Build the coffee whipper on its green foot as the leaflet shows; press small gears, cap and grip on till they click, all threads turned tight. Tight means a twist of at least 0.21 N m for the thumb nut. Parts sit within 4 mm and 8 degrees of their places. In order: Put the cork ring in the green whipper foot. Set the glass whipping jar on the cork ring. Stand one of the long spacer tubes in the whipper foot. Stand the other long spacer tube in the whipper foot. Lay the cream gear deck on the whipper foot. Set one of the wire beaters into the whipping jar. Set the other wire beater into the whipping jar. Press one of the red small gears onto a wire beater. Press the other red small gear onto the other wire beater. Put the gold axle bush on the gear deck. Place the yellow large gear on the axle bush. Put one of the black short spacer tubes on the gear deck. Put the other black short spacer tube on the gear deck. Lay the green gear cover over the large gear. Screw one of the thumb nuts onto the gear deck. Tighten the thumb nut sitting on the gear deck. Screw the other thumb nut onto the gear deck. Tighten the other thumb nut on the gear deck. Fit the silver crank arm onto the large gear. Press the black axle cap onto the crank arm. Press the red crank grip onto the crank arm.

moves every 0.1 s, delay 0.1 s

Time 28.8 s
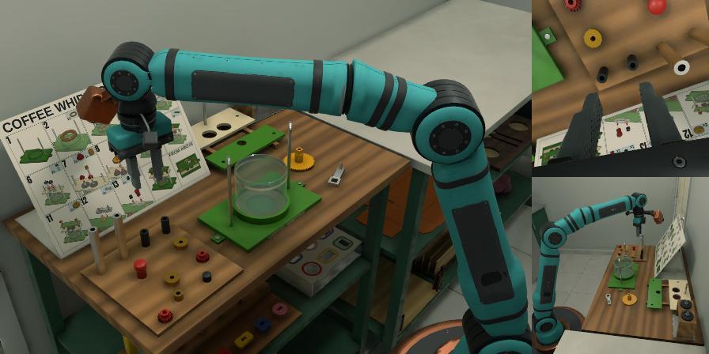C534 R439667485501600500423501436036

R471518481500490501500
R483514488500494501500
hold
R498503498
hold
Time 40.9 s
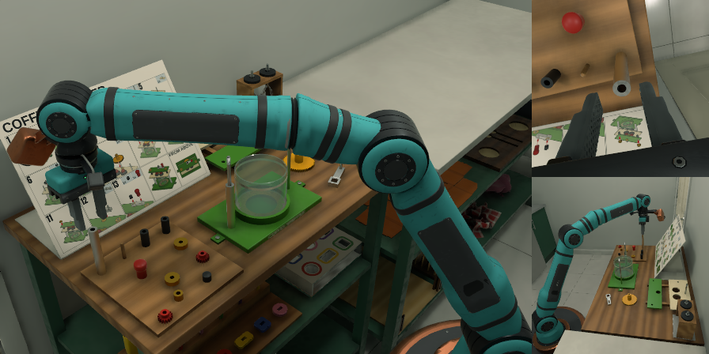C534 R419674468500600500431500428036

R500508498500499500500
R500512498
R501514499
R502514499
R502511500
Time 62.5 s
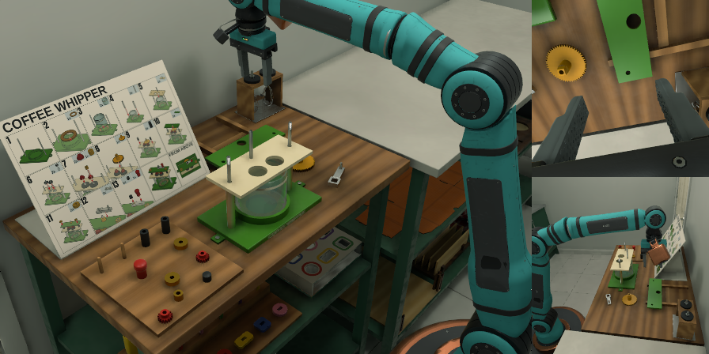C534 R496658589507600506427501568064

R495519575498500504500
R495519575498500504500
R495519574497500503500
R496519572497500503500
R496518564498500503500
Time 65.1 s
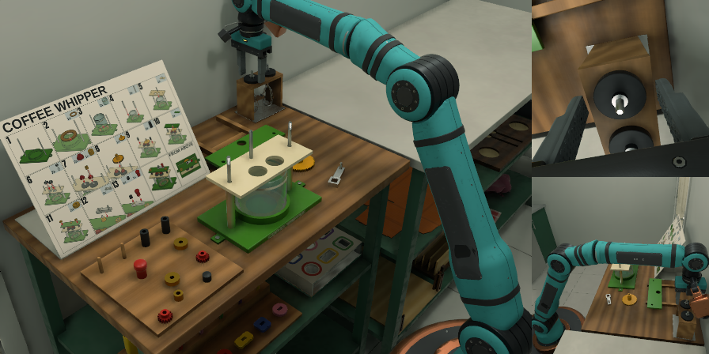C534 R493680633500600500428500569064

hold
hold
R501499500500500500474
hold
hold
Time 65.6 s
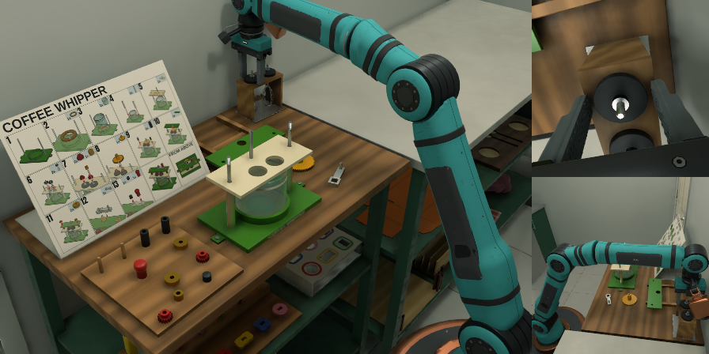C534 R493681633500600500428500569046

hold
R501497499
R501495499
R501490499
R501485499
R501479499
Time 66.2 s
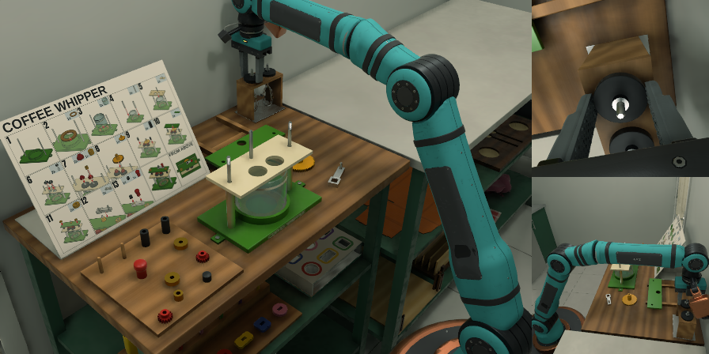C534 R493679633500600500428500569046

R501475499
R501472500
R501470500
R501470500
R501470499
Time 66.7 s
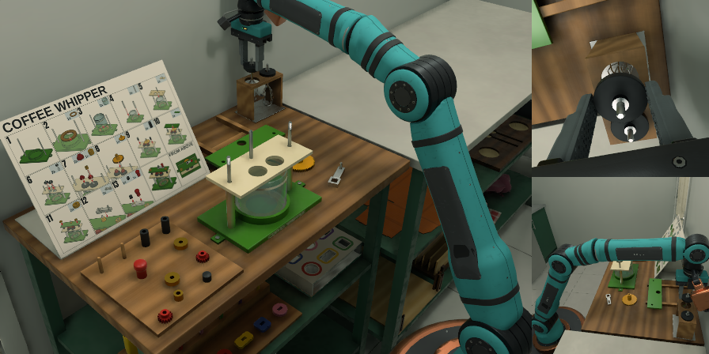C534 R493669633500600500428500569046

R501469499
R501469499
R501467499
R501463499
R502459496
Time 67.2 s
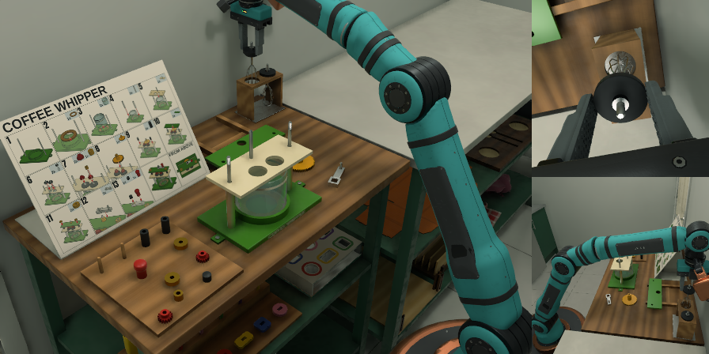C534 R493657633500600500428500569046

R503456489
R505459477
R506467463
R507478449
R509487438
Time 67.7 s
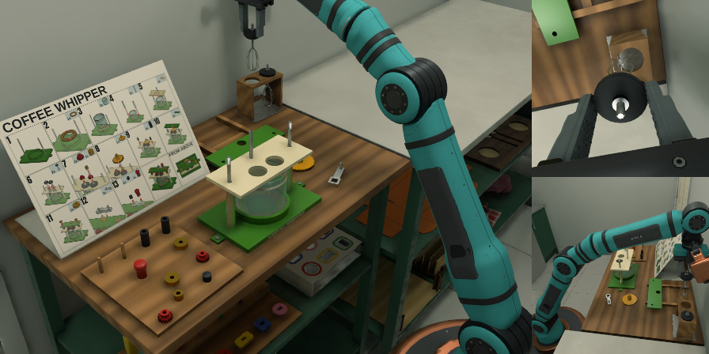C534 R494643624500600500428500569046

R510494431
R511498427
R511499425
R511500425
R511500425
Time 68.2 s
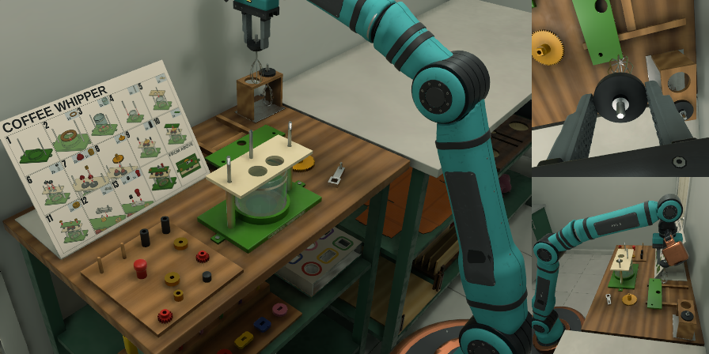C534 R497642596500600500428500569046

R511500426
R512499426
R512499426
R512499425
R511500425
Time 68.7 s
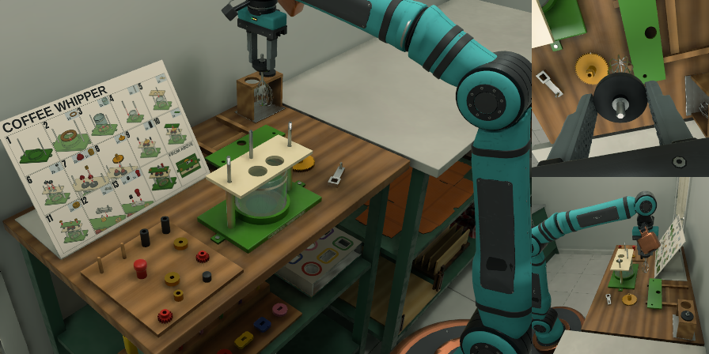C534 R501643568500600501428500569046

R511500425
R511500426
R512500426
R512500427
R511501433
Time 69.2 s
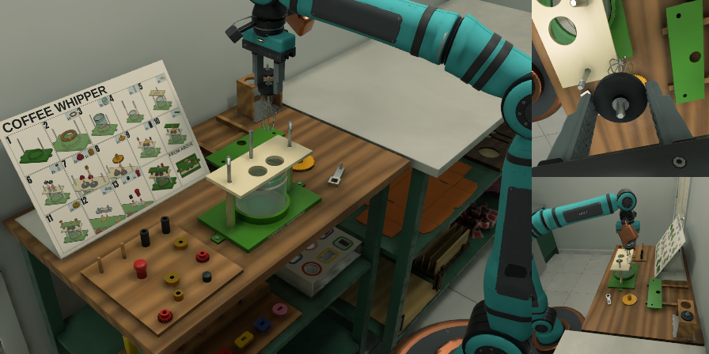C534 R504643539500600501428500569046

R509502442
R507504456
R505506471
R503506484
hold
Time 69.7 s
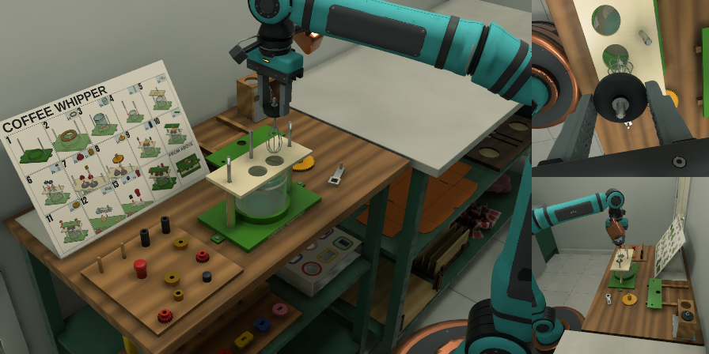C534 R506646522500600500428500569046

hold
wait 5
R503499500
hold
hold
hold
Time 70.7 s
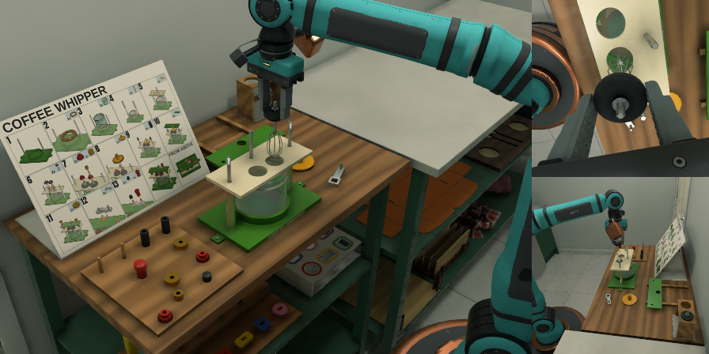C534 R506646521500600500428500569046

R501498499
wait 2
R501500500
R501502500
R501506500
R501510499
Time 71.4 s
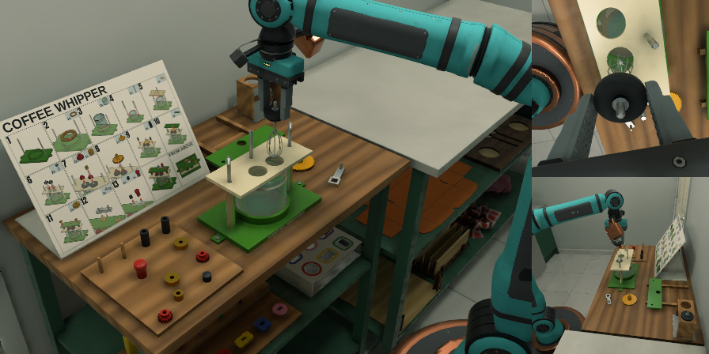C534 R506647521500600500428500569046

R502515499
R502519499
R502524500
R501527500
R501529500
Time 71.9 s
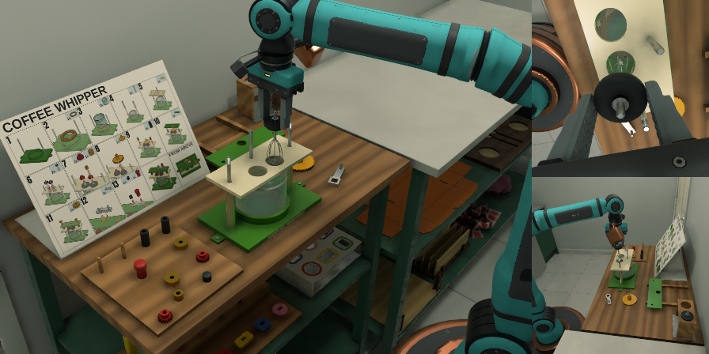C534 R506654521500600500428500569046

R501530500
R502530499
R502530499
R502530499
R501529500
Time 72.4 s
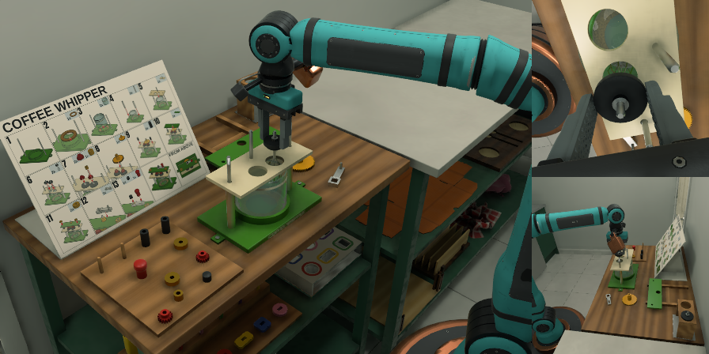C534 R506666521500600500428500569046

R501524500
R501519500
hold
hold
hold
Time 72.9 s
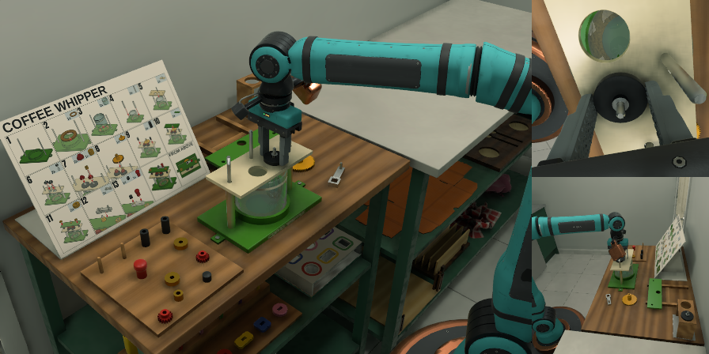C534 R506675521500600500428500569046

hold
R501499500500500500514
hold
hold
hold
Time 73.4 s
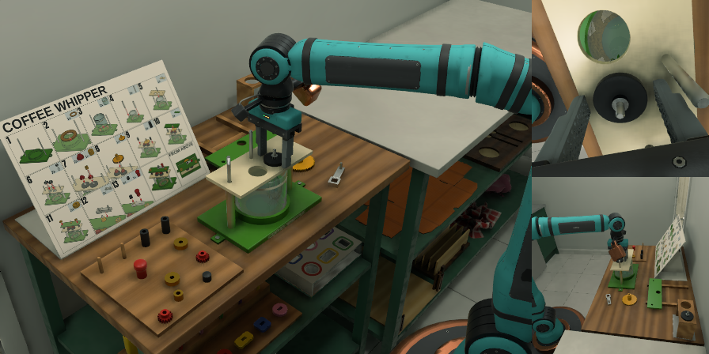C534 R506675521500600500428500569060

R502498500
R502493500
R502485500
R501471499
R501459500500500500504
R501452506
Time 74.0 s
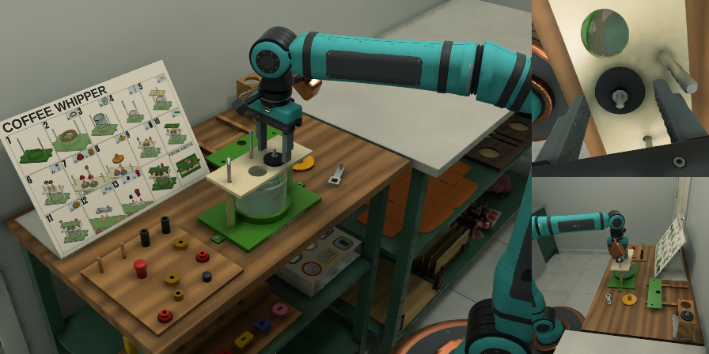C534 R506668521500600500428500569064

R501451514
R501461529
R500474542
R500489556
R500500565
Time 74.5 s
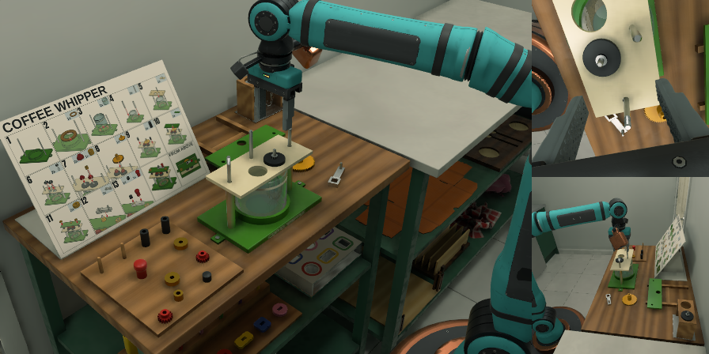C534 R506655533500600500428500569064

R499506571
R499509573
R499510574
R500510574
R500510575
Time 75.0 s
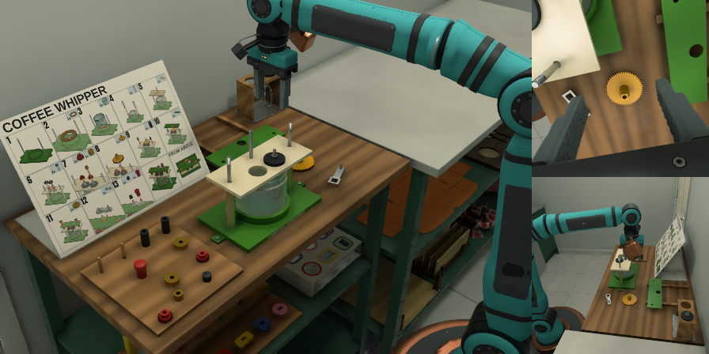C534 R505658560500600499428501569064

R500510575
R499510575
R499510574
R499510574
R499510574
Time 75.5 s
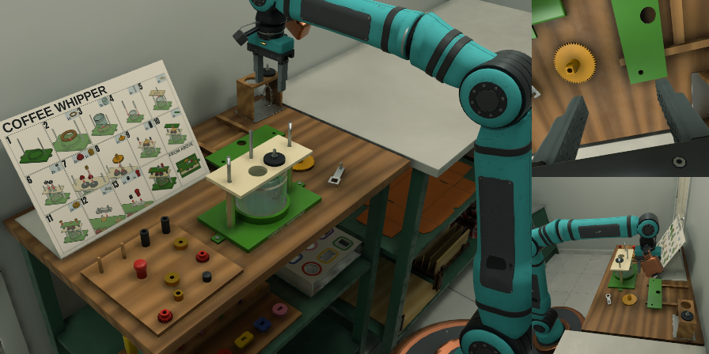C534 R505662589500600499428501569064

R499510575
R499510574
R499510574
R500510574
R500510573
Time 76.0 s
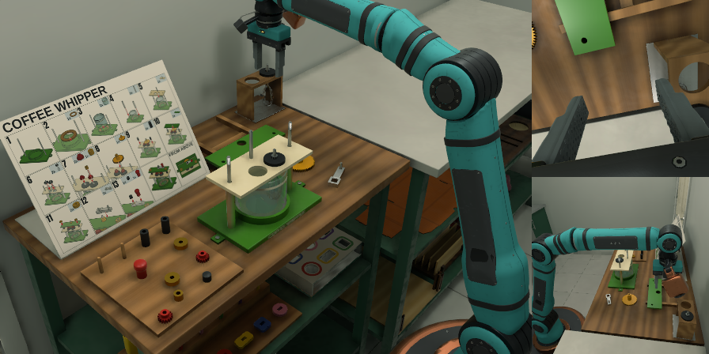C534 R505666618500600499428501569064

R499510570
R499511562
R500511551
R500511535
R501509521
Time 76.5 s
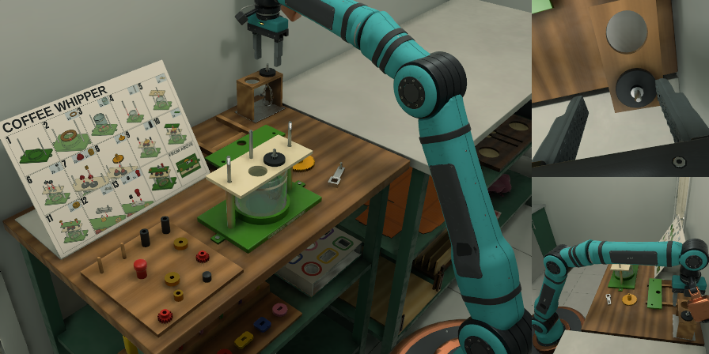C534 R504671641500600499428501569064

R501506510
hold
hold
R500499500
hold
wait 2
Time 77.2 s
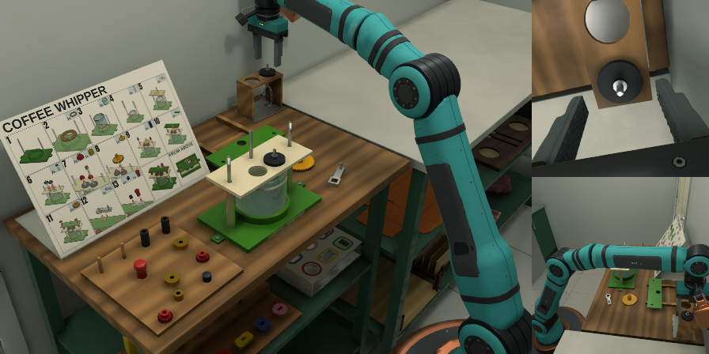C534 R504673644500600500428500569064

hold
hold
R500499499
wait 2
R501505498500499501500
R501511498
R501518498
R501521499
R501518499
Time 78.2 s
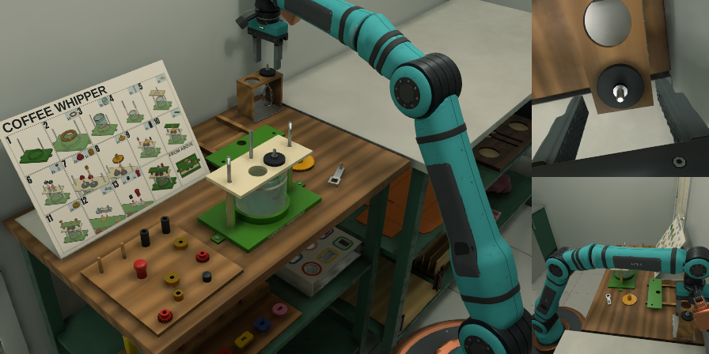C534 R504676644500600500427500568064

R501512499
hold
hold
hold
R501499499500500500474
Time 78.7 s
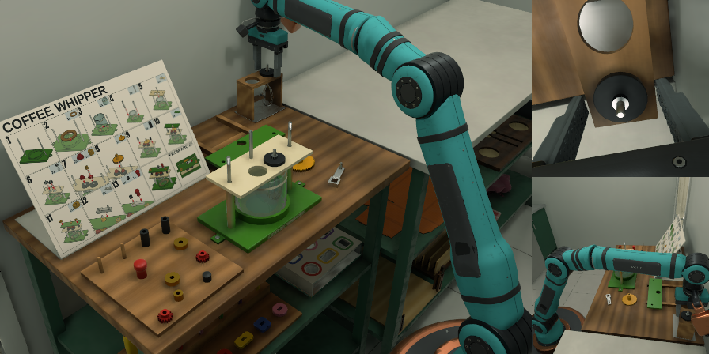C534 R504681644499600500427500568064

hold
hold
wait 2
R500497499
R500494499
R501488499
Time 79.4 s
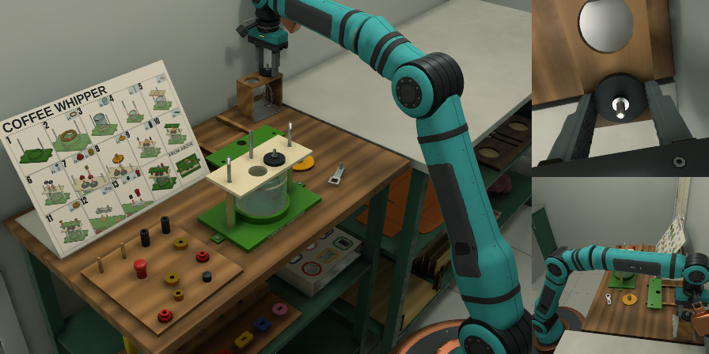C534 R504680644499600500427500568046

R501482499
R501476499
R501472500
R501471499
R501470500
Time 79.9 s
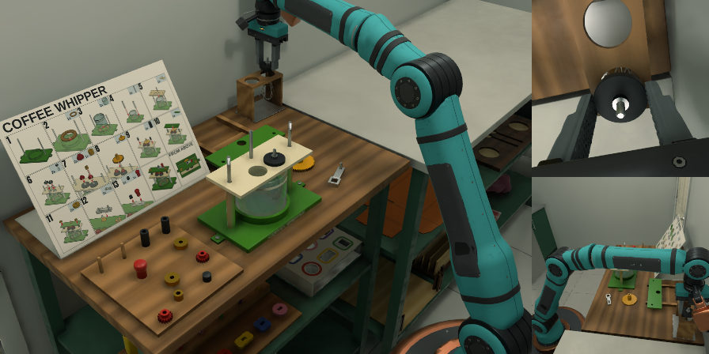C534 R504673644500600500427500568046

R501469499
R501469499
R501469499
R501468499
R500464499
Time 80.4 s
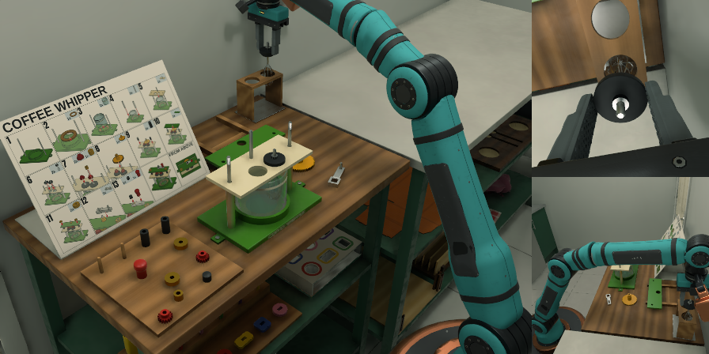C534 R504662644499600500427500568046

R500459497
R500456490500499500500
R500455480
R500461465500498500500
R500467451500497500500
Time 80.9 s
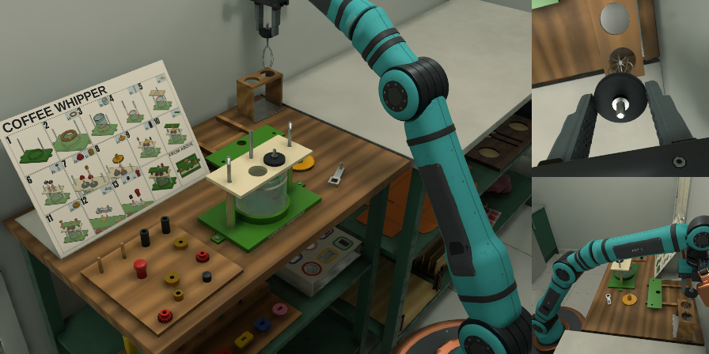C534 R504647641500600500427500568046

R499475439500497500500
R498480431500496500500
R498484427500496500500
R498485425500496500500
R499486424500496500500
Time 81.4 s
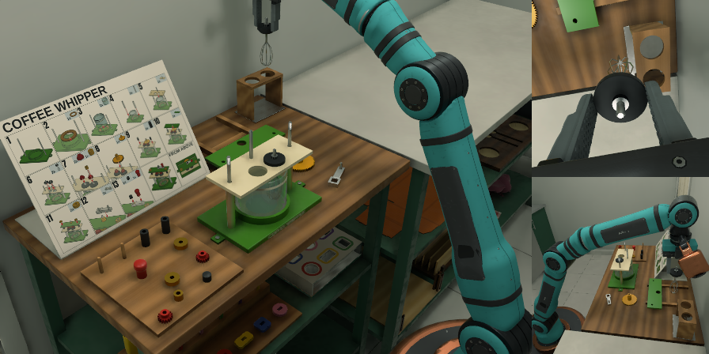C534 R503638617500600500424500564046

R499486424500496500500
R498486424499495500500
R499486425499496500500
R499486425499496500500
R499486425500496500500
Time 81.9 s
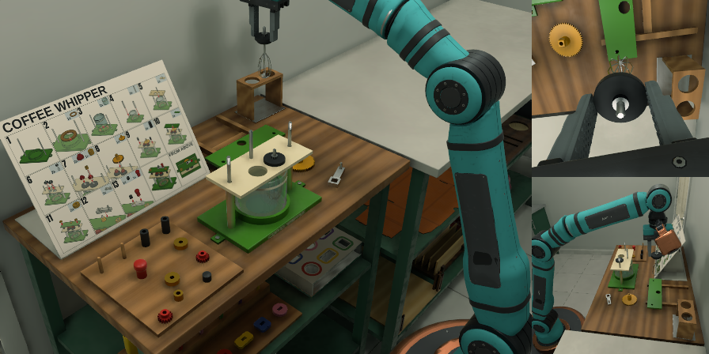C534 R501633588500600500420500560046

R499486424500496501500
R498486425500495501500
R499486425499495500500
R499486425499496500500
R499486425499496500500
